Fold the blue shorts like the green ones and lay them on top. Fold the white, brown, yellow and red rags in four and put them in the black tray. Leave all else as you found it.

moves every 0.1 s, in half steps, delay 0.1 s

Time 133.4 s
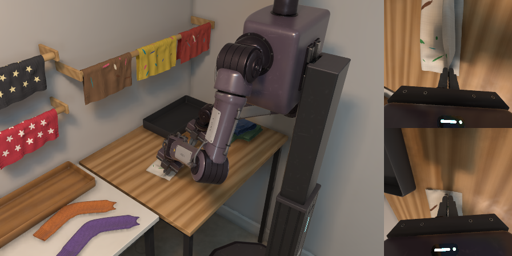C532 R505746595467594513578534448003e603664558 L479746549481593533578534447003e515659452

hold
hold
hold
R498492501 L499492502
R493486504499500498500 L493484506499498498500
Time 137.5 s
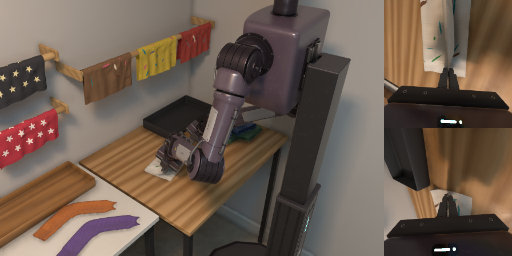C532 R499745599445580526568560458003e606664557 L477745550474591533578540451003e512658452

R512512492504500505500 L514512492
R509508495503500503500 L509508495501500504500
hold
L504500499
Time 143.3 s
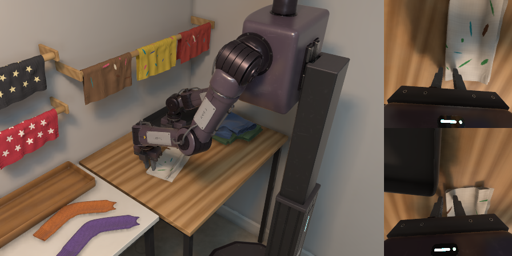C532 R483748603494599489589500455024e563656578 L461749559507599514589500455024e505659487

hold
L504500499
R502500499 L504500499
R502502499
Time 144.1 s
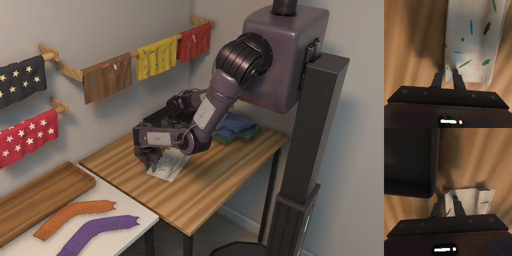C532 R483750603494599489589500455024e563655579 L461750559507599514589500455024e505659487

R506500498500500500492 L505502496500500500493
L507502496
R506500498500500500489 L507502496500500500489
R506500498 L505502496
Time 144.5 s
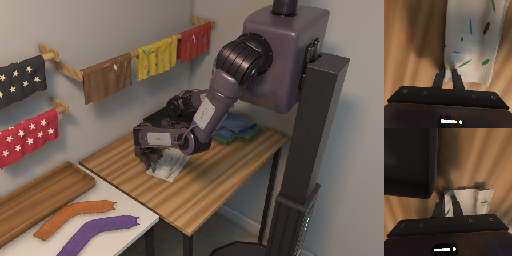C532 R484750603494599489589500455017e563655578 L462750558507599514589500454017e505659487

R508500498501500502493 L507502496500500500493
R508502498500500500493 L509502495498500501493
R508502498500500500500 L509504495
R506502498500500500495
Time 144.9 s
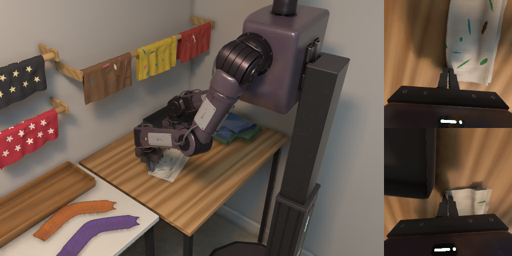C532 R485750603494599489589500455003e564656578 L463750558507599514589501455004e506659486

hold
hold
hold
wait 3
R508490498501502502500 L507492496500500500500
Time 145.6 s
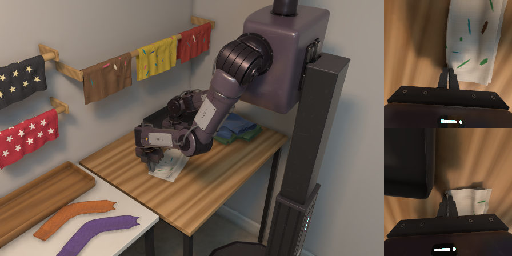C532 R485750602494599489589500455003e564656578 L463750558506599514589501455004e506659486

R510478497503502503500 L511480495501502502500
R513462496504502505500 L513462496504502505495
R519450494504502507500 L517450493505502509500
R523450493505504509500 L519448492503502510500
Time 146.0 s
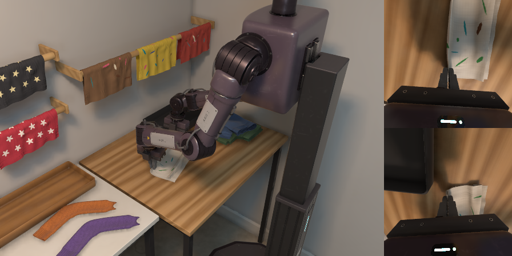C532 R487744602491599491589504454003e570659574 L465744557504599515589504454003e509661483

R523452493505504509500e546516485 L521452492502504508500
R522454491504504507500 L519456492502504508500
R522456491502504508500 L519458492502504508500
R528458488502504508500 L522458489502504508500
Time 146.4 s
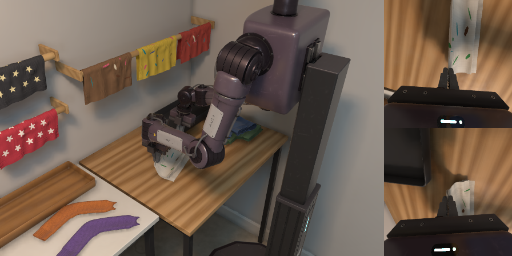C532 R492734600484599495587511452003e582663569 L469734556498598518587511452002e514663476

R531460485504502505500 L525458486502502508500
R532460482504502505500 L525460486502502508500
R532462480502504508500 L527462486502504506500
R534464480502504508500 L527462486502504506500
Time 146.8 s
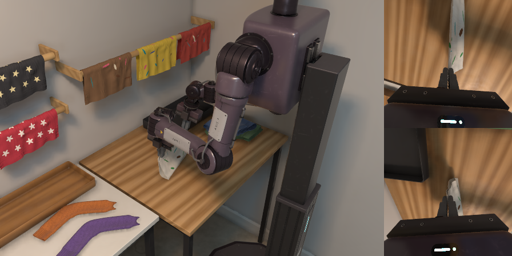C532 R498725596479598497585517450003e592665564 L474725553493598519585516450002e520664470

R534464482502504508500 L527464486504504507500
R534464482502502508500 L527464484504502507500
R534464480504502507500 L528464483502502508500
R534466480506502507500 L530466481502502508500
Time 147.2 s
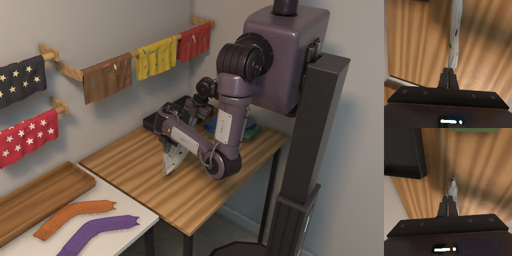C532 R505717592473596500583523448003e603665559 L480717549488597522583522449002e526664464

R532468480504502507500 L528468481502502508500
R530470481504502507500 L527470484504502507500
R526474482504500505500 L525474486504500507500
R521482486503500503500 L519482488502500506500
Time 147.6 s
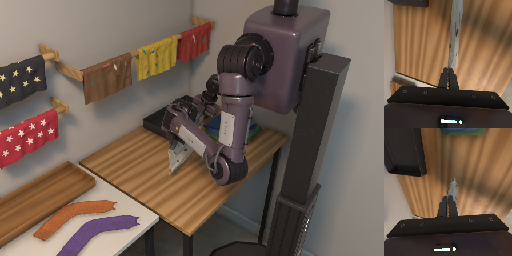C532 R512710588468595504581529448003e614663559 L485710546483595525581528448002e529662456

R514488490501502504500 L512488492
R509494495 L507494496501500502500
hold
hold
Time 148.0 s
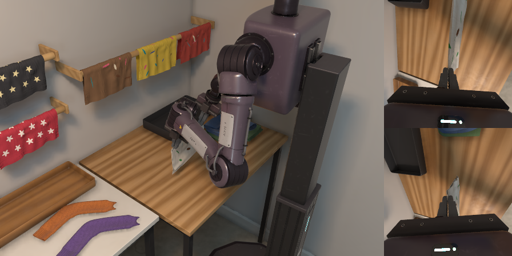C532 R514707586467594505580531448002e620662559 L488708544480595525580530448002e528661451

hold
L502498499
R502498499
hold
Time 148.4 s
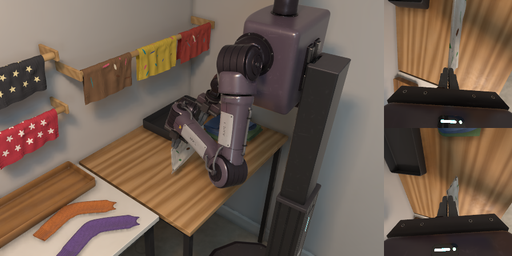C532 R514708586467594505580531448002e620662559 L487708544480595525580530448002e528660451

hold
hold
hold
hold
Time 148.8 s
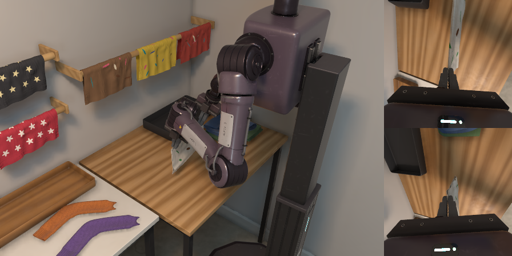C532 R514707586467594505580531448002e620662559 L488708544480595525580530448002e528660451

hold
hold
hold
hold
R511504495 L510504493
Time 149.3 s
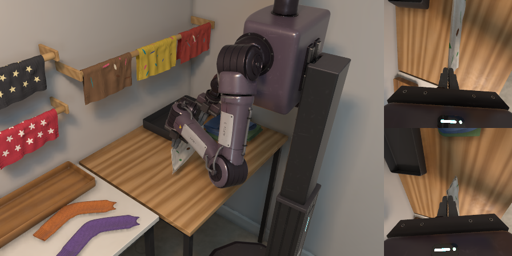C532 R514707586467594505580531448002e620662559 L488708544480595525580530448002e528660451

R519510488499500498500 L519510488499500498500
R527516484499500496500 L523514485499500496500
R525520486498500494500 L525518486498502494500
R518522491496500495500 L518522491498502494500
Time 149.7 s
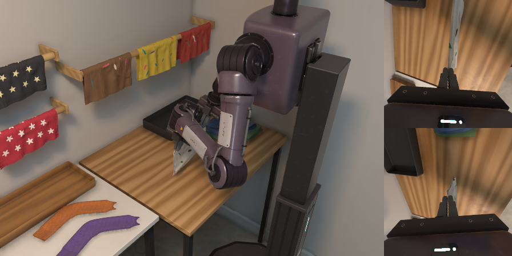C532 R517710584468595504580529448003e623661559 L490710542482595525581529448002e528659448

R505524496496500495500 L505524496498500494500
R491526505496500495500 L491524505498500494500
R481524512497500497500 L481524514498500494500
R477524515497500497500 L476524517497500497500
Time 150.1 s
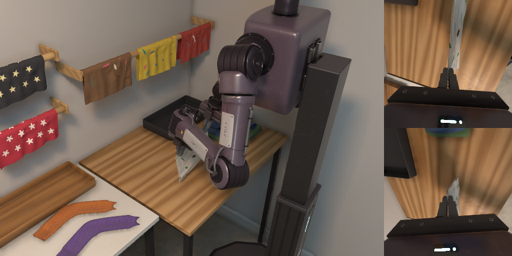C532 R519715583472596502581524447003e620661557 L492715541487596524581524447002e528660449

R476522517499500496500 L475522516497500497500
R478520517499500496500 L477520515497500497500
R478520517497500497500 L477520515497500497500
R477518515497500497500 L477518515
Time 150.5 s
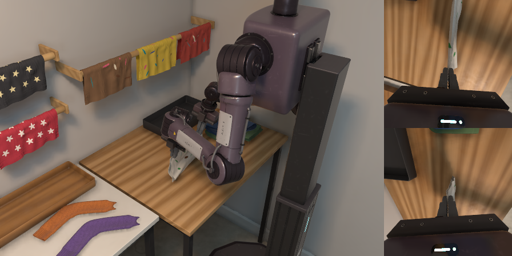C532 R513721587476597500582521447003e612663557 L486721545490597521582520447002e526662457

R475516516499500496500 L475516516499500496500
R475516516499500496500 L475516516
R475518516497500497500 L476518517497500497500
R477518515 L477518515497500497500
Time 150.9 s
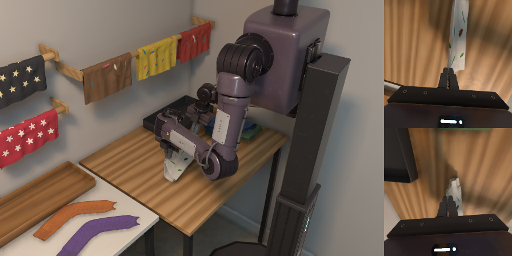C532 R507725590479598498583517447003e603665559 L480725549493598520583517446002e523663463

R477518515498500499500 L477518515499500496500
R478518517499500496500 L477518515499500496500
R479518514499500496500 L479520514497500497500
R479522514497500497500 L479520514497500497500
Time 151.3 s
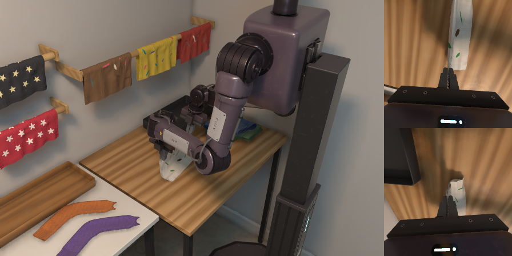C532 R501729594481598496583514447003e595665561 L475729553496598518583513446002e518663470

R479522514496500495500 L479522514497500497500
R481522514496500495500 L479522512497500497500
R481522514497500497500e464494525 L481522512497500497500
R481524512497500497500 L483524513499500496500
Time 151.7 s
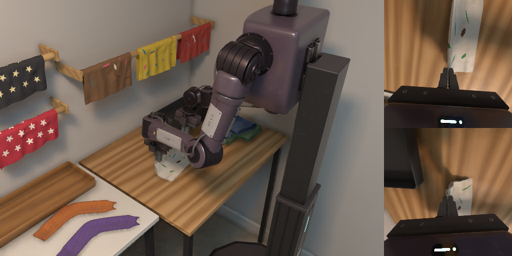C532 R496735598485599494584509446003e587664564 L469735556499599515583509446002e512662476

R481524514499500496500 L483524513499500496500
R482524511499500496500 L481524512497500497500
R482524511497500497500 L481524512497500497500
R482524511497500497500 L482524511497500497500
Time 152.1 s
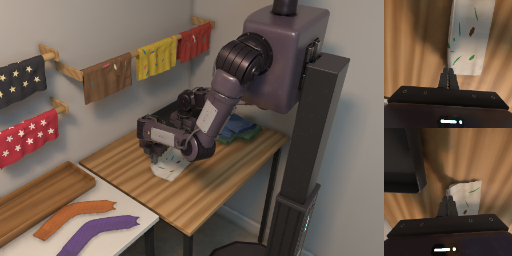C532 R492741600488599492584506446003e579663570 L465741559502599514584506446002e507660482

R482524511497500497500 L484524511497500497500
R484524511497500497500 L486522510497500497500
R488520510499500496500 L488520508499500496500
R493514506 L491514505
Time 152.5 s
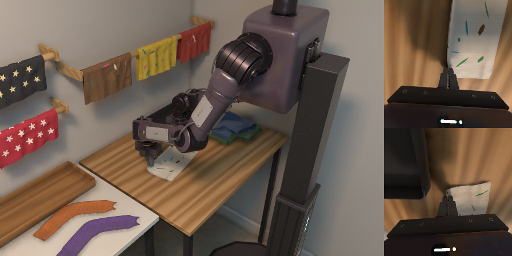C532 R487747603491599489584502446003e570659575 L461747562505599511584502445002e502657489

R497508503499500498500 L495508504499500498500
R500502500
hold
hold
